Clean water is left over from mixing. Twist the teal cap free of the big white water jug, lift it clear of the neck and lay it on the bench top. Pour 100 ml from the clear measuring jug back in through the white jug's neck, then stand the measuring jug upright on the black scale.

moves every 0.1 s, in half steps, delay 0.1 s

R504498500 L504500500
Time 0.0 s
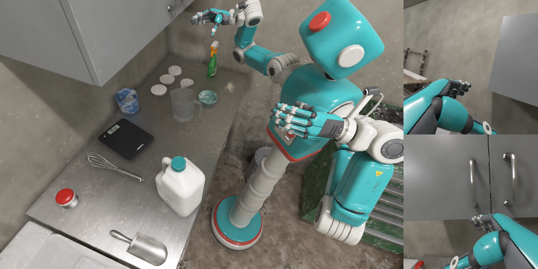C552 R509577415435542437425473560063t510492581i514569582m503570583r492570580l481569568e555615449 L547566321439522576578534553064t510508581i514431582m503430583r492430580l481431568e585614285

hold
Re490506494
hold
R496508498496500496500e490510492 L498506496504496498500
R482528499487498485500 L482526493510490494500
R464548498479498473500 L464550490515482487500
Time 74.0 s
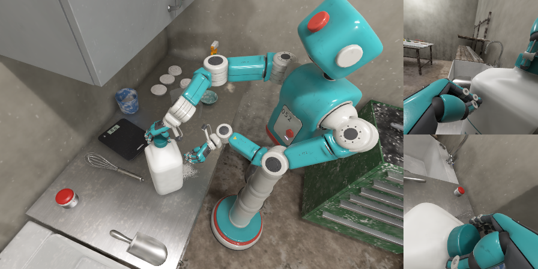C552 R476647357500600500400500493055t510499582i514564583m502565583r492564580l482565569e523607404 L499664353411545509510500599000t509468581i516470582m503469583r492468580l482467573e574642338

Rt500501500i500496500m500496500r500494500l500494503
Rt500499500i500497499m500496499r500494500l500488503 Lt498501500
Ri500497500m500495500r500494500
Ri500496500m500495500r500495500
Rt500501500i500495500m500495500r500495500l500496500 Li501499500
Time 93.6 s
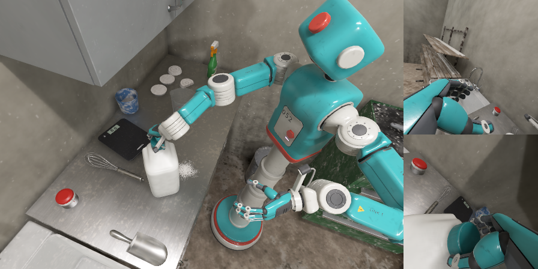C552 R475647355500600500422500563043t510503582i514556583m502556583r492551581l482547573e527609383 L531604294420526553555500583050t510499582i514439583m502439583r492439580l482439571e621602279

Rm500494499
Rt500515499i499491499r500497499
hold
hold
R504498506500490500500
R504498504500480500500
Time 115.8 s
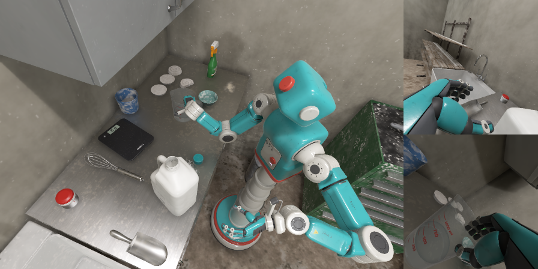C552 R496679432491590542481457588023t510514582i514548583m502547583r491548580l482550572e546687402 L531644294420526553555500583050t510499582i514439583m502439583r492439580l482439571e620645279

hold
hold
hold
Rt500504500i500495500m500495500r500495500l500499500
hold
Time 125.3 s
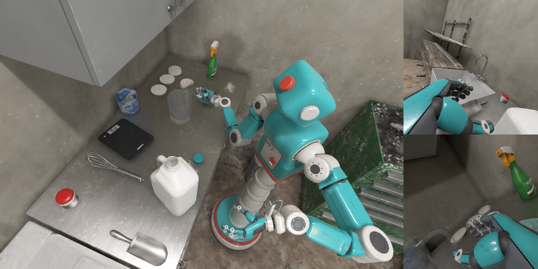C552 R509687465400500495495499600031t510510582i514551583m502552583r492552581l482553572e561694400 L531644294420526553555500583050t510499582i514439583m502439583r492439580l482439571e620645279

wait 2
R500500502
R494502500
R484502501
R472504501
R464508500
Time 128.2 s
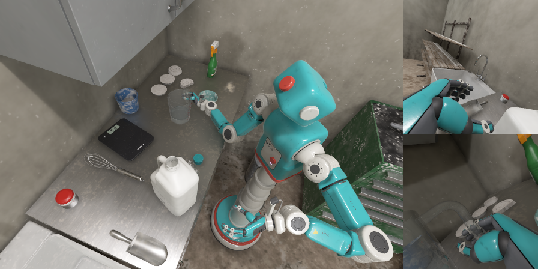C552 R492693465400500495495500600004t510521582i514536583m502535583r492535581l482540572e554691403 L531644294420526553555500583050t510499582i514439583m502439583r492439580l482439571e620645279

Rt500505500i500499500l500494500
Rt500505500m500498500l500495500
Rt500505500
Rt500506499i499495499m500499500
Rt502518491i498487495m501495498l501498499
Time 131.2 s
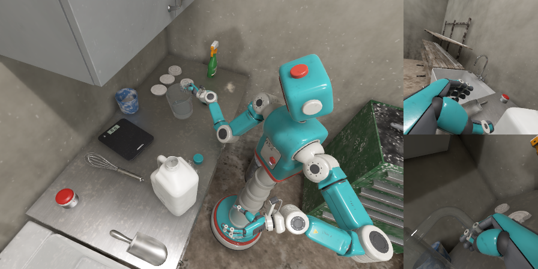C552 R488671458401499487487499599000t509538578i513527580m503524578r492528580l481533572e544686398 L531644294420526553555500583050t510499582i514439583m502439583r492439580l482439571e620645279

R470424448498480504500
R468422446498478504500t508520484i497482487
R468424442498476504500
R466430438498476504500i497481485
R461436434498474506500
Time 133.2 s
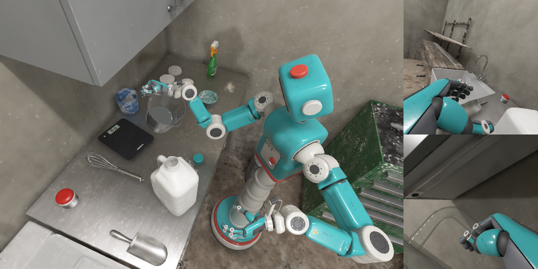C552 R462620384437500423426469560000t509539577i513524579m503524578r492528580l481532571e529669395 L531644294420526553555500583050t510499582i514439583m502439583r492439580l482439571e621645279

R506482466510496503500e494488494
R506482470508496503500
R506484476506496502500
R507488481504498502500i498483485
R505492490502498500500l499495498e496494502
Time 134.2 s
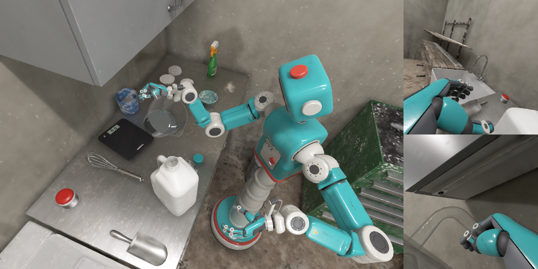C552 R463616375440505420425461554000t509539577i513523578m503524578r492528580l481532571e527666394 L531644294420526553555500583050t510499582i514439583m502439583r492439580l482439571e621645279

hold
R502498504
hold
hold
hold
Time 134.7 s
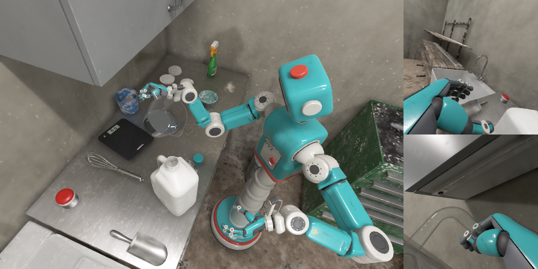C552 R463616375440505420425461554000t509539577i513523578m503524578r492528580l481533571e527666394 L531644294420526553555500583050t510499582i514439583m502439583r492439580l482439571e621645279

R502500498502504500500
R502502494506506502500i498482484
R501502488508508503500e502502498
R499504486510510503500e502502504
R499504486510512505500e502502498
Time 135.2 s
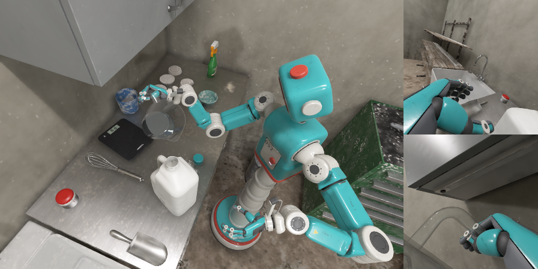C552 R462617373435508425430456556000t509539577i513523578m503524578r492528580l481533571e528667394 L531644294420526553555500583050t510499582i514439583m502439583r492439580l482439571e621645279

R501504488510512505500
R501502490508508503500
R501500492506506502500l499496499
Re500498502
R502498502500502500500
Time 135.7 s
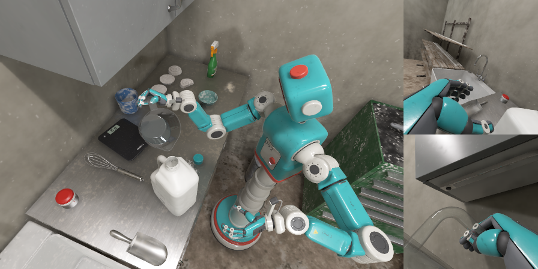C552 R461618370429511430436449557000t509539577i513523578m503524578r492528580l481533571e528667393 L531644294420526553555500583050t510499582i514439583m502439583r492439580l482439571e621645279

R502498504500500500500l499495498
hold
hold
Rl499496499
hold
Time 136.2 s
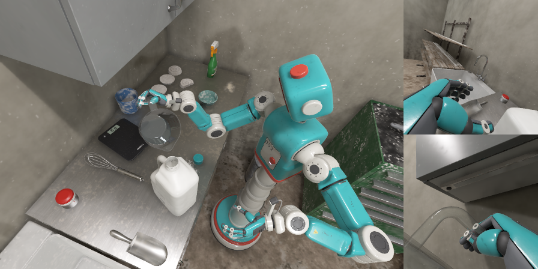C552 R461618370429511430436448557000t509539577i513523578m503524578r492528580l481532570e528667394 L531644294420526553555500583050t510499582i514439583m502439583r492439580l482439571e621645279

hold
hold
R504498502502500500500
R504496500506500504500
R506492496510500505500
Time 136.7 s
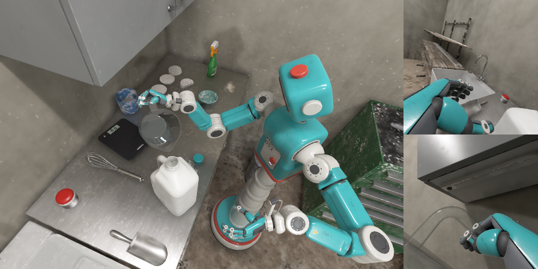C552 R462618369429511431437446556000t509539577i513523578m503524578r492528580l481532571e528667394 L531644294420526553555500583050t510499582i514439583m502439583r492439580l482439571e621645279

R509490491515500507500
R511490489517500509500
R511490487519500511500
R511488487519500509500
R511486489515500507500
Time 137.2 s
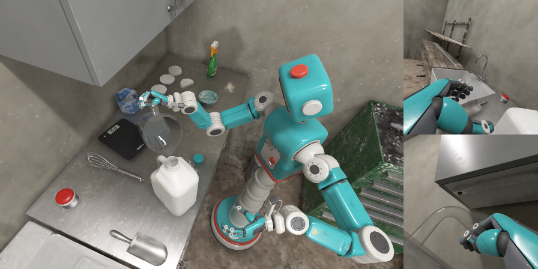C552 R463616366427516433443432546000t509539577i513523578m503524578r492528580l481532571e528666396 L531644294420526553555500583050t510499582i514439583m502439583r492439580l482439571e621645279

R511488489513500507500
R509490491510500505500
R508492495506500504500
R506494498504500502500
R506494498504500502500
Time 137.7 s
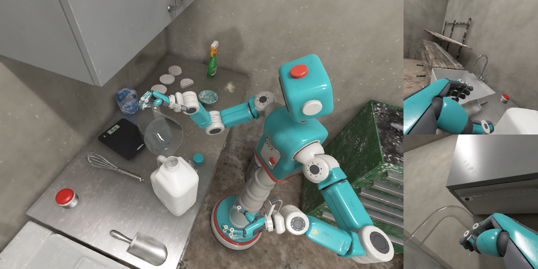C552 R465614363427518435446426540000t509539577i513523578m503524578r492528580l481532571e527665396 L531644294420526553555500583050t510499582i514439583m502439583r492439580l482439571e621645279

R504492500504500502500
R504492500504500502500
R506492498504500502500
R506492498504500502500
R506492498504500502500
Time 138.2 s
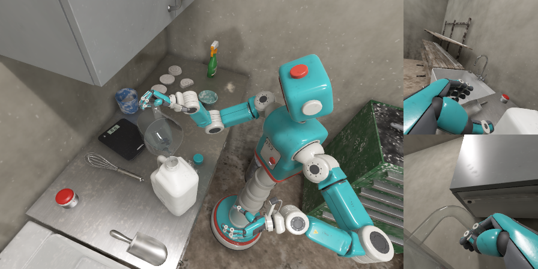C552 R466613362426519435448423537000t509539577i513523578m503524578r492528580l481532571e526664396 L531644294420526553555500583050t510499582i514439583m502439583r492439580l482439571e621645279

R506492498504500500500
R506492500504500500500
R506492500504500502500
R506492498504500502500
R506492498504500502500
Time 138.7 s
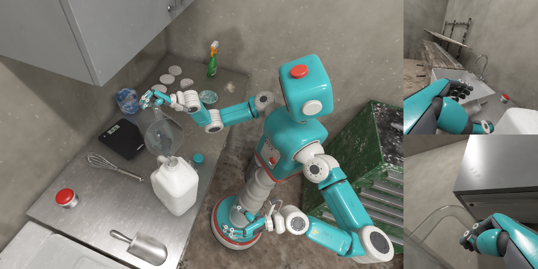C552 R466611361426521436450420533000t509539577i513523578m503524578r492528580l481531570e526663396 L531644294420526553555500583050t510499582i514439583m502439583r492439580l482439571e621645279

R506492498504500502500
R506492498504500502500l498497499
R504494500504500502500
R504496502
hold
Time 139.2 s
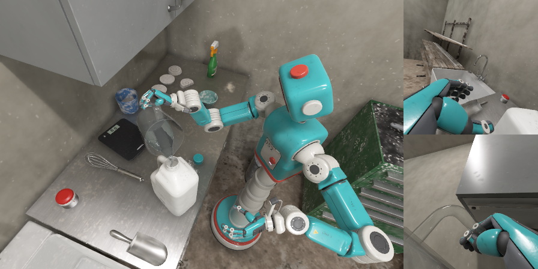C552 R467610360425521437451418530000t509539577i513523578m503524578r492528580l481532570e525662396 L531644294420526553555500583050t510499582i514439583m502439583r492439580l482439571e621645279

Rl499496499
R502498502
hold
hold
hold
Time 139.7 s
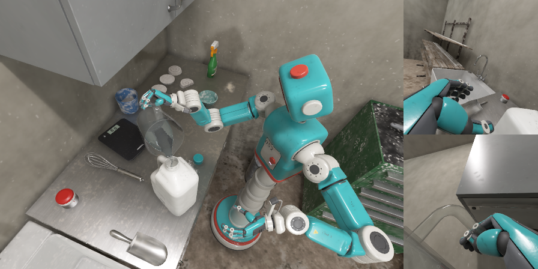C552 R467610360425521437451418530000t509539577i513523577m503524578r492528580l481531571e525662396 L531644294420526553555500583050t510499582i514439583m502439583r492439580l482439571e621645279

hold
hold
hold
hold
hold
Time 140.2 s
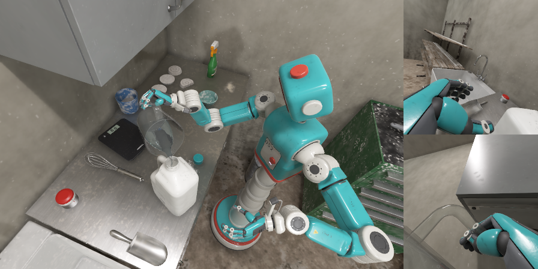C552 R467610360425521437451418530000t509539577i513523577m503524578r492528580l481531571e525662396 L531644294420526553555500583050t510499582i514439583m502439583r492439580l482439571e621645279

hold
hold
hold
hold
hold
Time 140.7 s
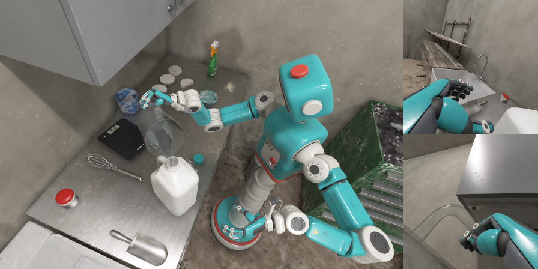C552 R467610360425521437451418530000t509539577i513523577m503524578r492528580l481531571e525662396 L531644294420526553555500583050t510499582i514439583m502439583r492439580l482439571e621645279

hold
hold
hold
hold
hold
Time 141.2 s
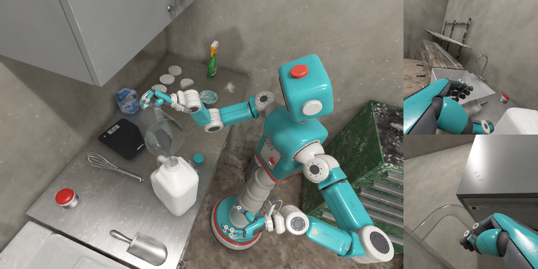C552 R467610360425521437451418530000t509539577i513522577m503524578r492528580l481531571e525662396 L531644294420526553555500583050t510499582i514439583m502439583r492439580l482439571e621645279

hold
hold
hold
hold
hold
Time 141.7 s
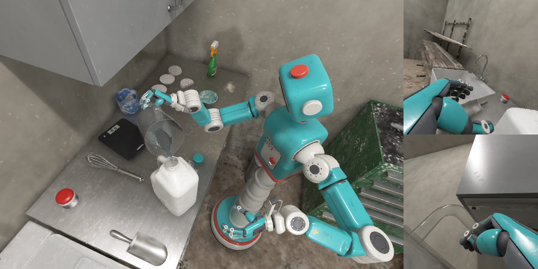C552 R467610360425521437451418530000t509539577i513522577m503524578r492528580l481531571e525662396 L531644294420526553555500583050t510499582i514439583m502439583r492439580l482439571e621645279

hold
hold
hold
hold
hold
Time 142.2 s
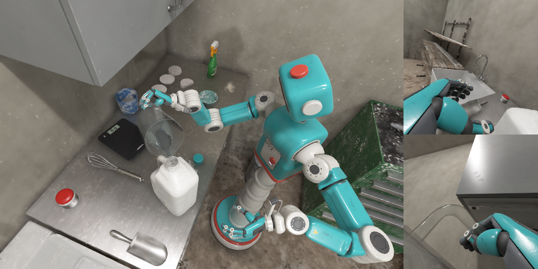C552 R467610360425521437451418530000t509539577i513522577m503524578r492528580l481531571e525662396 L531644294420526553555500583050t510499582i514439583m502439583r492439580l482439571e621645279

Ri498483485
hold
hold
Ri498481483
hold
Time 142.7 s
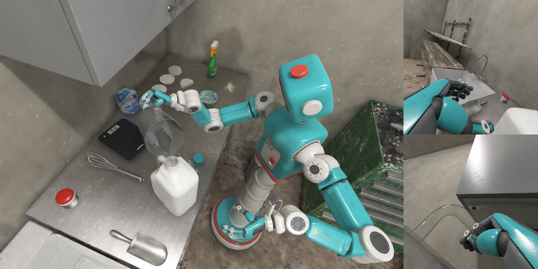C552 R467610360425521437451418530000t509539577i513523578m503524578r492528580l481531571e525662396 L531644294420526553555500583050t510499582i514439583m502439583r492439580l482439571e621645279

hold
hold
hold
hold
hold
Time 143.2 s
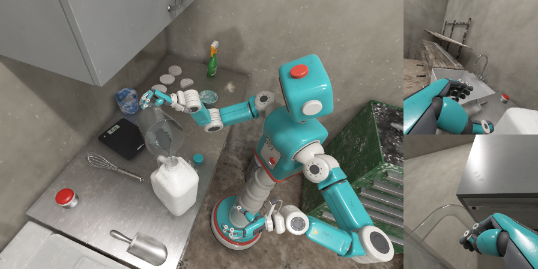C552 R467610360425521437451418530000t509539577i513523578m503524578r492528580l481531571e525662396 L531644294420526553555500583050t510499582i514439583m502439583r492439580l482439571e621645279

hold
hold
hold
hold
hold
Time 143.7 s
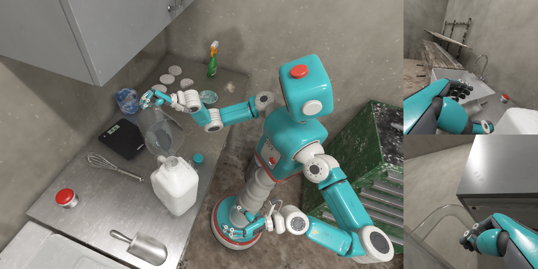C552 R467610360425521437451418530000t509539577i513523578m503524578r492528580l481531571e525662396 L531644294420526553555500583050t510499582i514439583m502439583r492439580l482439571e621645279

hold
hold
hold
Ri498482484
hold
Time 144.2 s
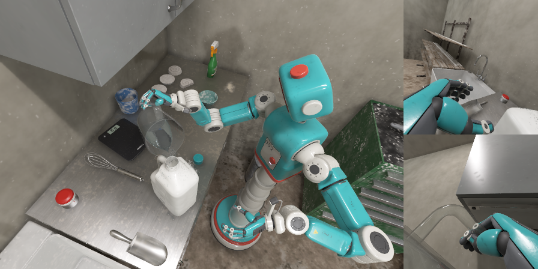C552 R467610360425521437451418530000t509539577i513523578m503524578r492528580l481531571e525662396 L531644294420526553555500583050t510499582i514439583m502439583r492439580l482439571e621645279

hold
Rl498497499
hold
hold
hold
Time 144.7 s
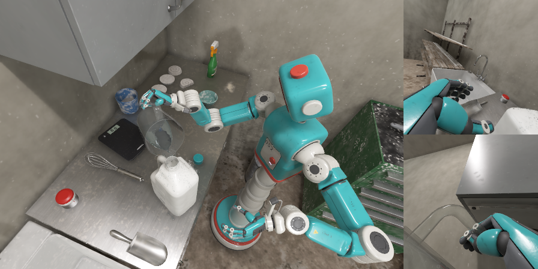C552 R467610360425521437451418530000t509539577i513524578m503524578r492528580l481532571e525662396 L531644294420526553555500583050t510499582i514439583m502439583r492439580l482439571e621645279

hold
hold
hold
hold
hold
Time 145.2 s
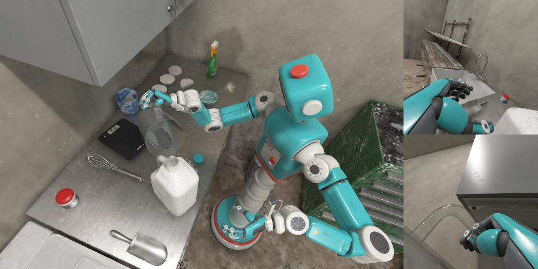C552 R467610360425521437451418530000t509539577i513523578m503524578r492528580l481532571e525662396 L531644294420526553555500583050t510499582i514439583m502439583r492439580l482439571e621645279

hold
hold
hold
hold
hold
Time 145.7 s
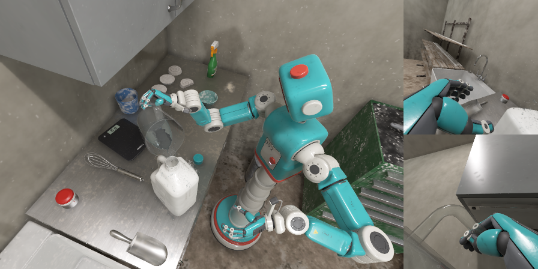C552 R467610360425521437451418530000t509539577i513523578m503524578r492528580l481532571e525662396 L531644294420526553555500583050t510499582i514439583m502439583r492439580l482439571e621645279

hold
hold
hold
Rl499496499
hold
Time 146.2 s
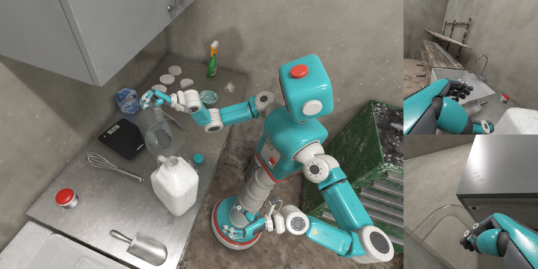C552 R467610360425521437451418530000t509539577i513523578m503524578r492528580l481532571e525662396 L531644294420526553555500583050t510499582i514439583m502439583r492439580l482439571e621645279

hold
hold
hold
hold
hold
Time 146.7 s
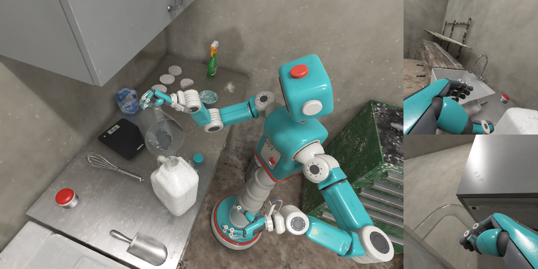C552 R467610360425521437451418530000t509539577i513523578m503524578r492528580l481531571e525662396 L531644294420526553555500583050t510499582i514439583m502439583r492439580l482439571e621645279

hold
hold
hold
hold
hold
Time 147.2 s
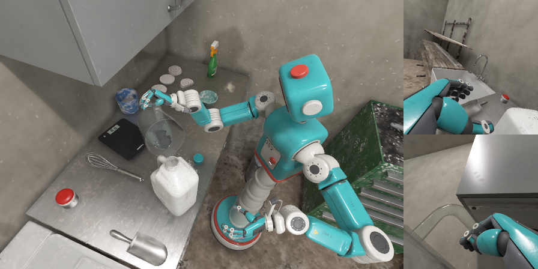C552 R467610360425521437451418530000t509539577i513523578m503524578r492528580l481531571e525662396 L531644294420526553555500583050t510499582i514439583m502439583r492439580l482439571e621645279

hold
hold
hold
hold
hold
